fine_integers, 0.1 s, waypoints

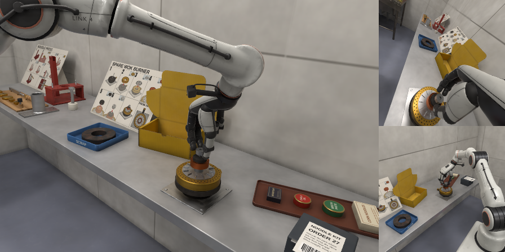R 621 -382 948, 2 -2 -100, 57 82 -1, 37, tips 21 37 176, 33 96 178, 9 96 178, -14 57 94, -30 56 84. Camera -5 -717 1285, 80 49 -36, 54 -84 7
62098,-38193,94818,9349,29739,-227,3706,2110,3745,17642,3340,9572,17795,902,9590,17797,-1379,5665,9421,-2986,5584,8437

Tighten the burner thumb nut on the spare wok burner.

62056,-38143,94647,7185,30513,-91,3716,2129,3703,17642,3338,9568,17796,904,9636,17795,-1388,5664,9431,-3077,5636,8275
